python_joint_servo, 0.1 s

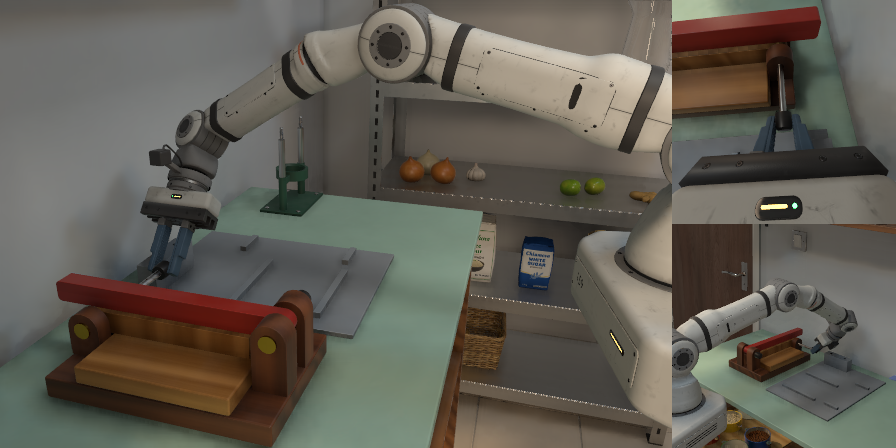R joints 18 70 52 43 70 64, 777 -84 76, 13 63 -76, 98 -20 0, 23. Torso joints 502. Base. Camera 434 748 489, 9 -93 -37, -100 -10 1
arm.servo_j([0.316, 1.230, 0.899, 0.755, 1.222, 1.109])
arm.gripper.move(0.023)
torso.move(0.502)
base.move(0.000, 0.000, 0.000)

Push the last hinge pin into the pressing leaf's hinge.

arm.servo_j([0.294, 1.226, 0.903, 0.746, 1.208, 1.130])
arm.gripper.move(0.010)
